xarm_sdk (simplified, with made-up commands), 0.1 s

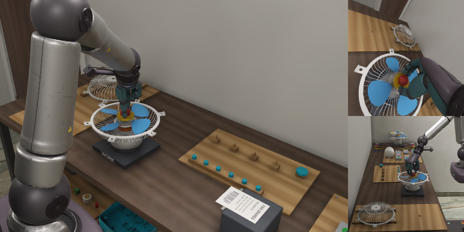R 489 213 156, -1 -1 -100, 72 70 -1, 38, tips 15 21 125, 24 73 126, 6 73 125, -10 40 66, -22 39 59. Base. Camera -205 -542 751, 67 53 -52, 64 -77 3
arm.set_servo_cartesian([489.2, 212.6, 156.3, -179.3, 0.0, 134.1])
arm.set_gripper_position(335)
arm.move_thumb(15.0, 20.6, 124.6)
arm.move_index(24.2, 73.5, 126.0)
arm.move_middle(6.2, 73.4, 125.3)
arm.move_ring(-9.6, 40.1, 65.7)
arm.move_little(-21.6, 38.8, 59.4)
base.move(0.0, 0.0, 0.0)

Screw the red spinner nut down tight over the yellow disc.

arm.set_servo_cartesian([489.4, 212.5, 156.6, -179.9, 0.0, 159.6])
arm.set_gripper_position(337)
arm.move_thumb(14.9, 20.7, 124.6)
arm.move_index(24.2, 73.4, 126.0)
arm.move_middle(6.2, 74.2, 125.3)
arm.move_ring(-9.7, 40.2, 65.3)
arm.move_little(-21.4, 38.8, 59.5)
base.move(0.1, 0.2, 0.0)
